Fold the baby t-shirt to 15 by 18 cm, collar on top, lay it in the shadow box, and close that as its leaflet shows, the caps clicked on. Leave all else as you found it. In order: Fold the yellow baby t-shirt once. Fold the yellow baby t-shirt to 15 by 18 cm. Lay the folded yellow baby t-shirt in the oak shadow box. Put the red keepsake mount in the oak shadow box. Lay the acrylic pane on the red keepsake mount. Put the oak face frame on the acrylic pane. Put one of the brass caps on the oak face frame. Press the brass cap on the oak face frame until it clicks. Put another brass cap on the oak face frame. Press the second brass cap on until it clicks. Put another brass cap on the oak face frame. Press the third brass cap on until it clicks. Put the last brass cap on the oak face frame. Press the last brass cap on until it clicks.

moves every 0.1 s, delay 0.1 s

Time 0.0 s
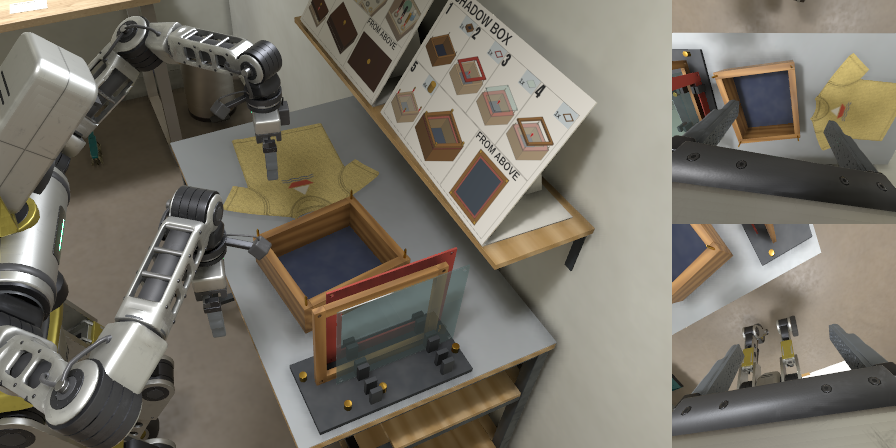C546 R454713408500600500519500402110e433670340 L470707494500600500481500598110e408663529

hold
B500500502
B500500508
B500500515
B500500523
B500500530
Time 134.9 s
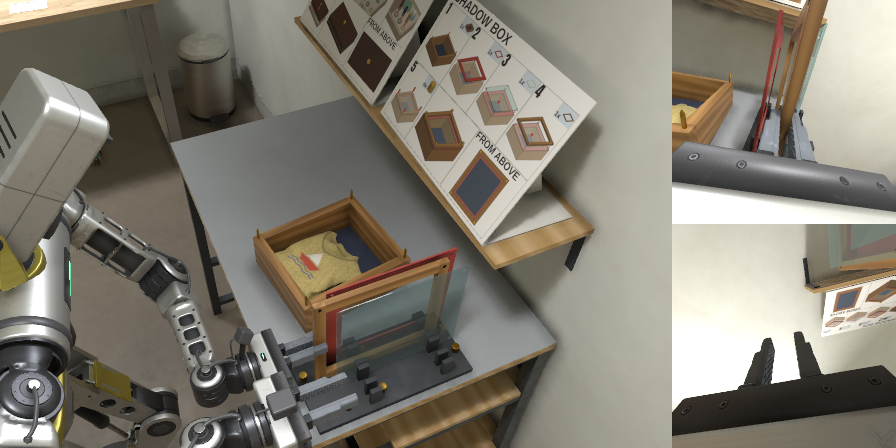C546 R509710368591500541459500591026e419702286 L498750415592501540540500408011e415756457

L500496501
L500497500
L500498500
hold
hold
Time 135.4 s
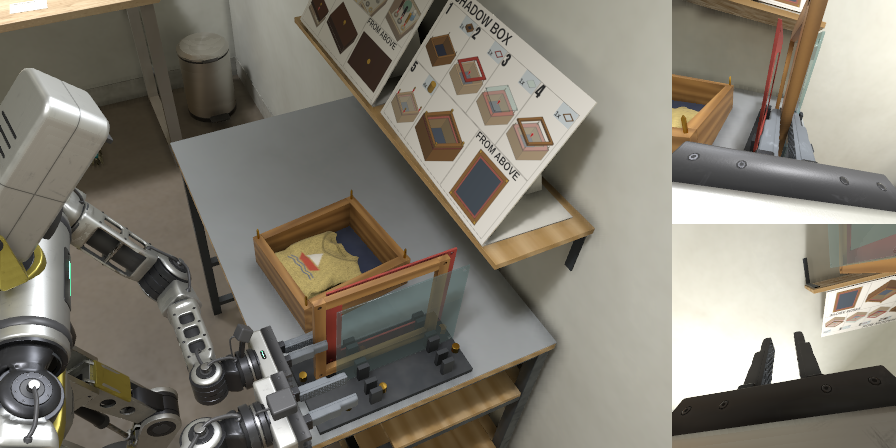C546 R509710368591500540460500591026e419702286 L498749415591501540540500409011e415756457

L500492500
L499483500
R500500500 L499474500
L499468500
L500465500500500498500
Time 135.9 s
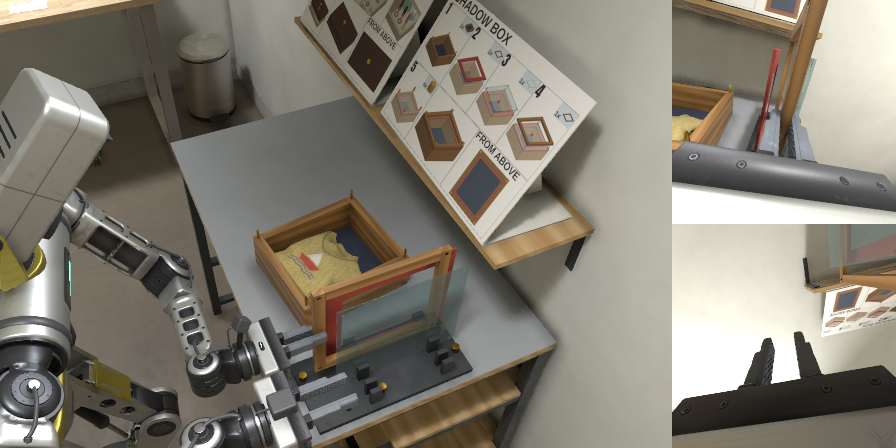C546 R509710368591500540460500591026e419702286 L498739416592501540540500408011e418754457

L500464500
L500464500
L500464500e512485499
L500460501
L500457501
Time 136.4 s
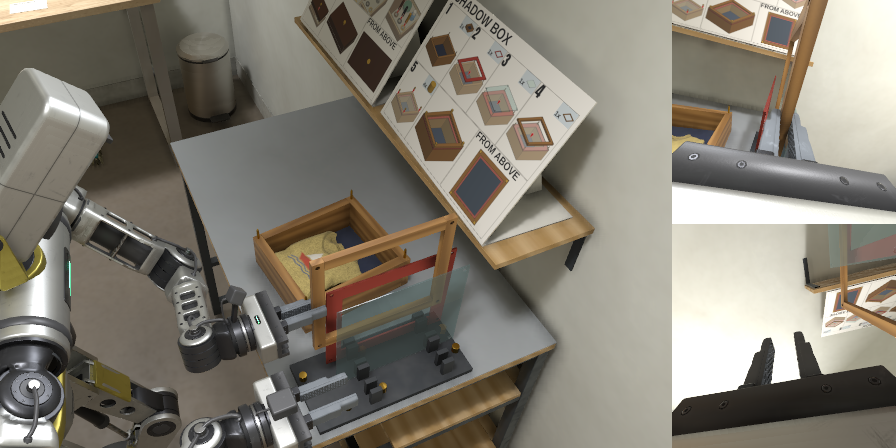C546 R509710368591500540460500591026e419702286 L498719416591500540540500409011e424746456

R500500500 L500455500
L500455500
L500458500
L500462501
L500470501
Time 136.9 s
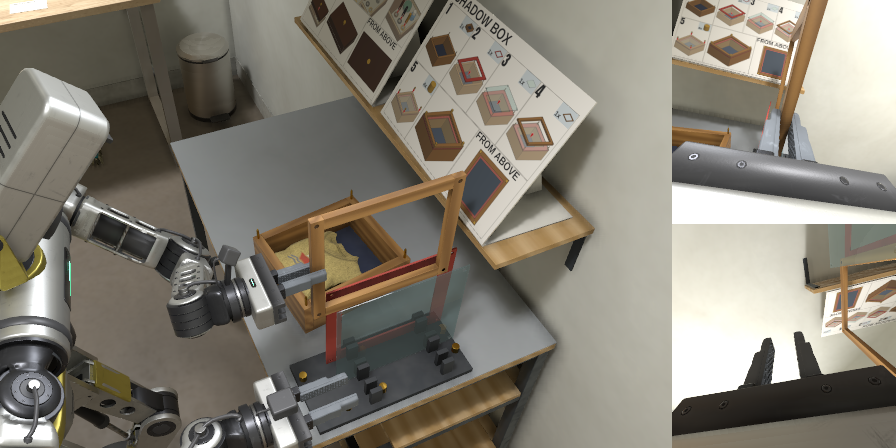C546 R509710368591500540460500591026e419702286 L498695416592500540540500408011e430735452

L500478502
L498489506496500497500
L496497511491500495500
L492500521489500494500
L488501531488500493500
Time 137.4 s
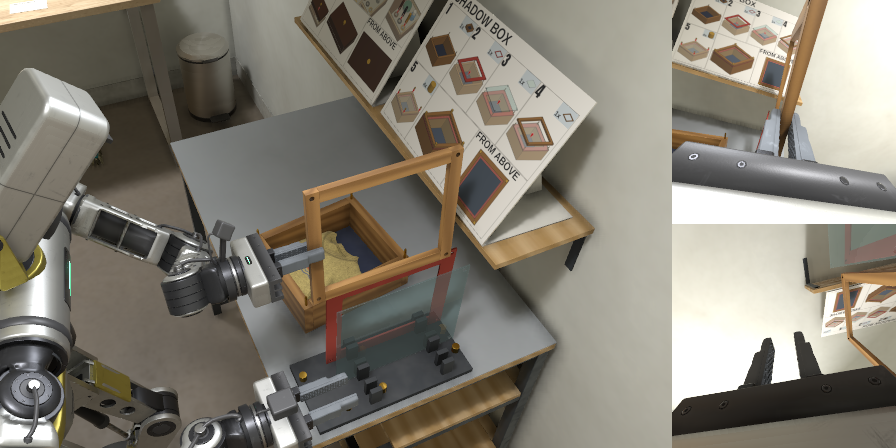C546 R509710368591500541459500591026e419702286 L496690421592500540540487409011e430735454

L485502538487500493500
L485502541486500493500
L485503538486499493500
L486504534487499493500
L489507530488499493500
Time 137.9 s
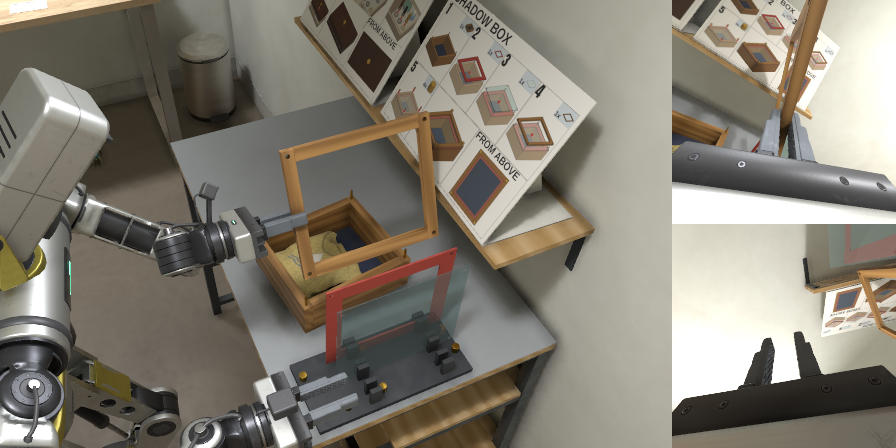C546 R509710368591500541459500591026e419702286 L488691442592500540536459416011e424746466

L490512527488500493500
L491517524488500494500
L491522522488500494500
L492527521487499494500
L492529522487499494500
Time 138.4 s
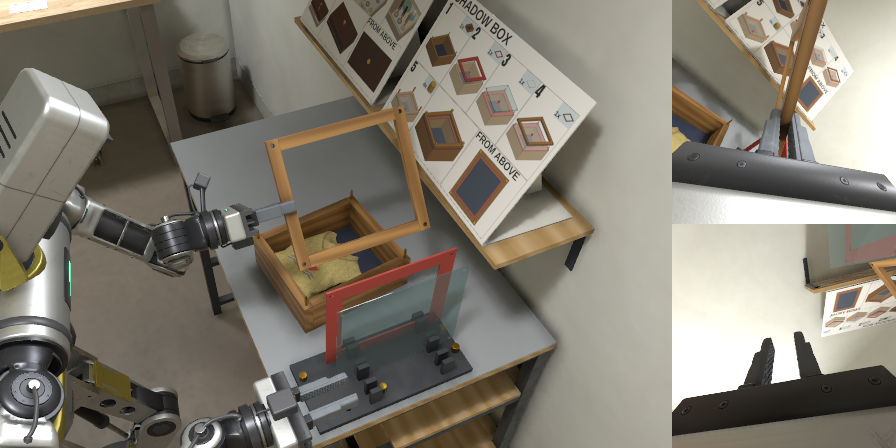C546 R509710368591500541459500591026e419702286 L484702456592500540531436430011e412758475

L492530522488500494500
L492530522488500494500
L491529522488500494500
L491527523488499494500
L490523524488499494500
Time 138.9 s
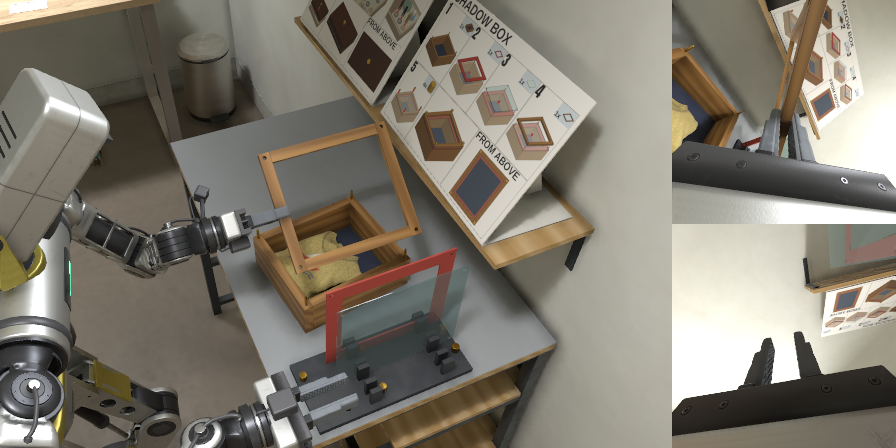C546 R509710368591500541459500591026e419702286 L479719468592500540523418448011e392768483

L490521525489500494500
L490520526490500495500
L490519527490499495500
L489518528490499495500
L488518528490500495500
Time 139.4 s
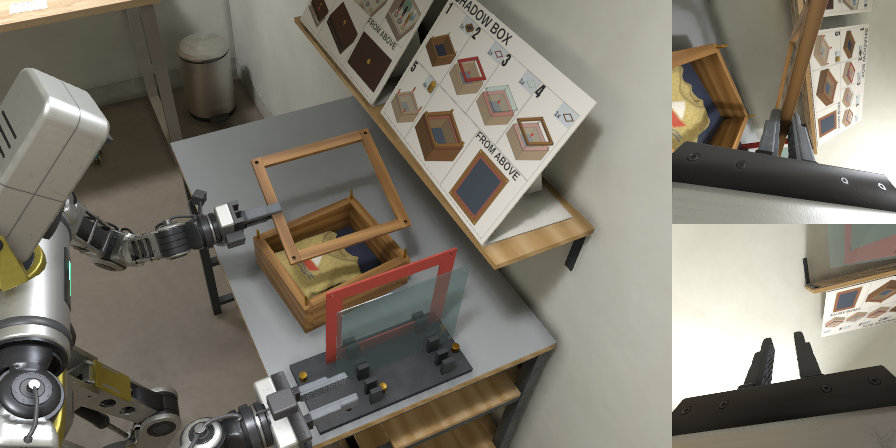C546 R509710368591500541459500591026e419702286 L474730483592500540515407466011e372771492

L488517529490500495500
L489515530490499494500
L488513529490499494500e469496504
L487511529491499495500e471494504
L487508530493499497500e473491508
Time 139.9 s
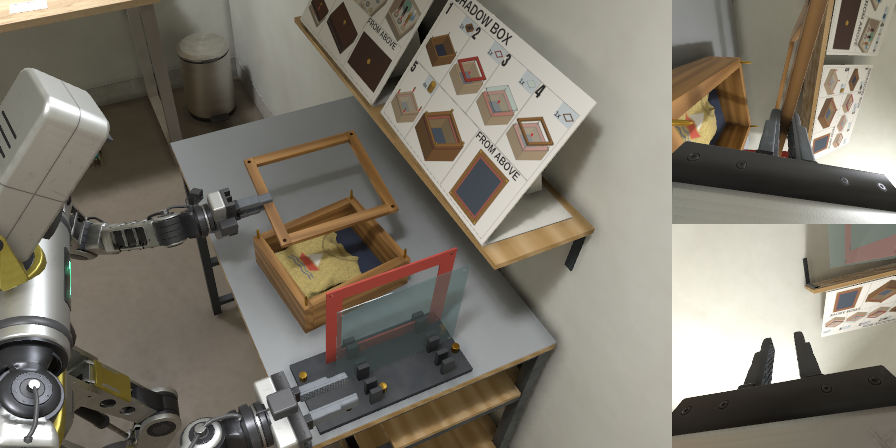C546 R509710368591500541459500591026e419702286 L467738499592500540506401486011e354768497

L487507530496500498500e475489510
L486505530497500498500e475489510
L486505530497499498500e476488508
L486504530498499498500e477488506
L485504530498499498500e478488504
